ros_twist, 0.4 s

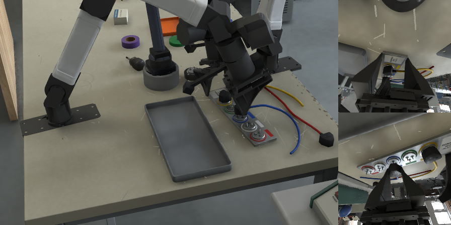R 260 111 43, 7 41 -91, -99 16 0, 29. L 123 113 17, 38 2 -93, -5 100 0, 59. Camera 1151 -387 747, -77 27 -58, 36 93 -4

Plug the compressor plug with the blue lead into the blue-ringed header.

right_twist: {linear: {x: 0.000, y: 0.000, z: -0.007}, angular: {x: 0.00, y: 0.00, z: 0.00}}
right_gripper: {position: 0.019}
left_twist: {linear: {x: 0.000, y: 0.000, z: 0.000}, angular: {x: 0.00, y: 0.00, z: -0.01}}
left_gripper: {position: 0.049}
